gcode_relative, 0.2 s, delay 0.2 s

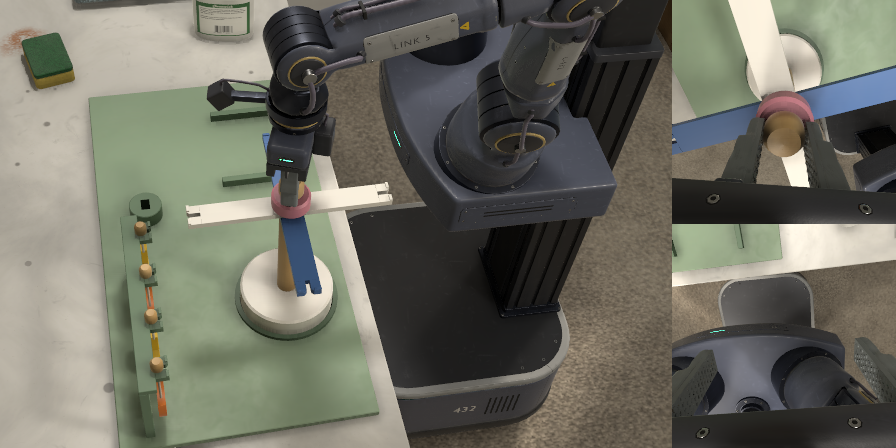R 263 -105 331, 0 0 -100, 0 -100 0, 110. L 400 335 260, 0 0 -100, -33 -94 0, 31. Camera 556 1132 1216, -16 -60 -78, -98 18 7

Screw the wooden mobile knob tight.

T2 G91 G1 X0.0 Y0.0 Z0.0 A0.0 B0.0 C-23.5 S0.9
